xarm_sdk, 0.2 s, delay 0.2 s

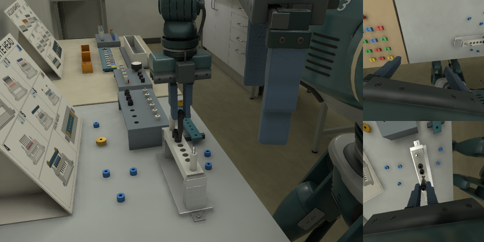R 372 19 164, -1 0 -100, -94 -34 1, 15. L 273 351 341, 0 0 -100, 0 -100 0, 110. Base. Camera 325 633 458, 7 -89 -46, -100 -7 0
right.set_servo_cartesian([371.9, 19.1, 164.3, 179.7, 0.2, -70.1])
right.set_gripper_position(116)
left.set_servo_cartesian([272.7, 351.4, 341.4, 180.0, -0.1, 0.1])
left.set_gripper_position(850)
base.move(0.0, 0.0, 0.0)

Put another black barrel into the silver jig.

right.set_servo_cartesian([372.2, 19.0, 151.3, 179.7, 0.2, -70.1])
right.set_gripper_position(0)
left.set_servo_cartesian([272.6, 351.4, 341.4, 180.0, -0.1, 0.1])
